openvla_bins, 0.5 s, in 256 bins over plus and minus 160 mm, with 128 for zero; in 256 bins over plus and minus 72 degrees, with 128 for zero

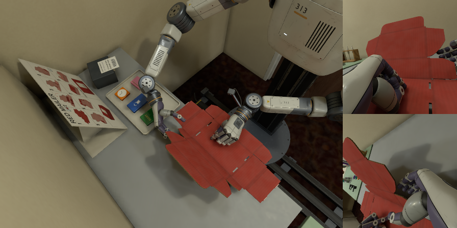R 28 57 909, 90 42 -11, -42 91 7, 57, tips 15 10 124, 20 81 125, 4 83 125, -12 84 122, -28 86 109. L 173 104 940, -66 58 47, 24 -44 87, 0, tips 21 -43 81, 18 -42 122, 6 -43 75, -10 -40 67, -23 -39 60. Base. Camera 1725, -8 -47 -88

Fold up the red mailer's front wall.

128 65 147 120 109 142 153 128 128 128 129 130 128 128 128 128 128 128 128 128 128 128 133 129 116 108 170 160 0 128 128 128 127 121 131 128 128 128 128 128 128 128 128 128 128 128 128
